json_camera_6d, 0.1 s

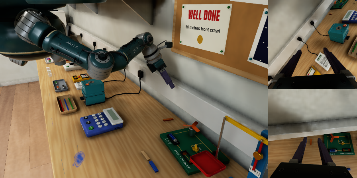R 158 -25 878, 52 71 47, 24 40 -88, 38. L -366 -242 1228, 83 52 19, -31 72 -61, 80. Camera 537, 0 -91 -41
{"right": {"position": [0.158, -0.025, 0.878], "rotation": [0.819, -0.572, -0.035, 0.243, 0.402, -0.883], "gripper": 0.038}, "left": {"position": [-0.366, -0.242, 1.228], "rotation": [0.454, -0.455, -0.766, -0.312, 0.725, -0.615], "gripper": 0.080}}

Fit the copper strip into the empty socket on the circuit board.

{"right": {"position": [0.158, -0.004, 0.887], "rotation": [0.819, -0.573, -0.035, 0.244, 0.402, -0.883], "gripper": 0.038}, "left": {"position": [-0.366, -0.222, 1.237], "rotation": [0.454, -0.455, -0.766, -0.312, 0.725, -0.614], "gripper": 0.080}}
